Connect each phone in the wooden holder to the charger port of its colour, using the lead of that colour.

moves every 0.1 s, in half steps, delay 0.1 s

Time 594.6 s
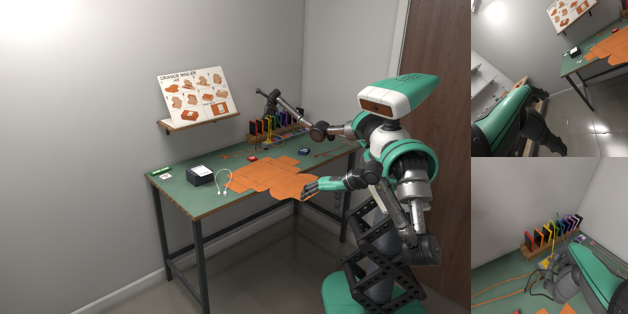C524 R537660753462591514535500594000t518541605i519554607m507544564r490543556l478541551e608662685 L566657498477596515582527450096t515512623i521394624m504394625r487393622l472396602e642686466

R518426503500490500500
R518424503500490500500
R519424504500490500500
R519426504500490500500
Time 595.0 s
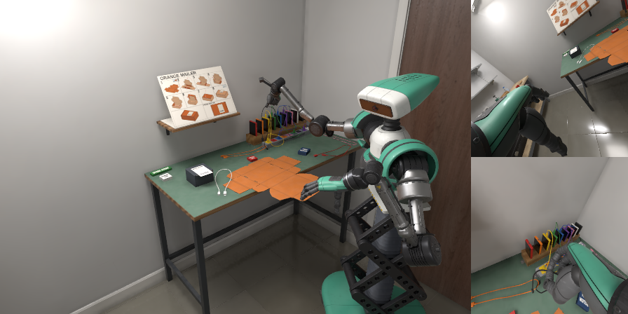C524 R541644754461592511528500596000t518541605i519554607m507544564r490543556l478541551e607654687 L566657498477596515582527450096t515512623i521394624m504394625r487393622l472396602e642686466

R519426504500490500500
R518428503500490500500
R518432503500492500500
R513450502500494500500
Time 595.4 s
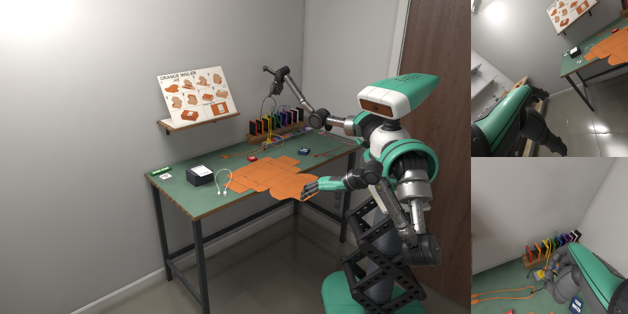C524 R545629755461592509522500598000t518541605i519554607m507544564r490543556l478541551e607643688 L566657498477596515582527450096t515512623i521394624m504394625r487393622l472396602e642686466

R509466502500496500500
R503484500
hold
R500500500
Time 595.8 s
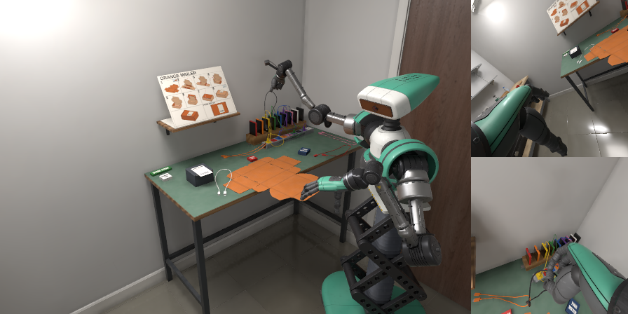C524 R546624755461592508520500598000t518541605i519554607m507544564r490543556l478541551e607640688 L566657498477596515582527450096t515512623i521394624m504394625r487393622l472396602e642686466

hold
hold
hold
hold
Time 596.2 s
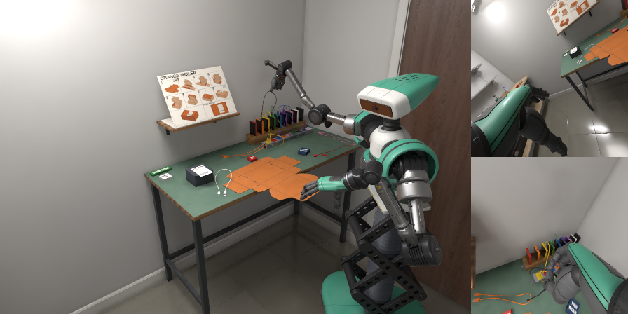C524 R546624755461592508520500598000t518541605i519554607m507544564r490543556l478541551e607640688 L566657498477596515582527450096t515512623i521394624m504394625r487393622l472396602e642686466

hold
hold
hold
hold
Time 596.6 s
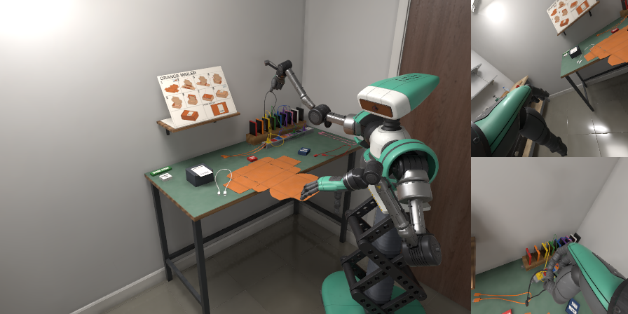C524 R546624755461592508520500598000t518541605i519554607m507544564r490543556l478541551e607640688 L566657498477596515582527450096t515512623i521394624m504394625r487393622l472396602e642686466

hold
hold
hold
hold
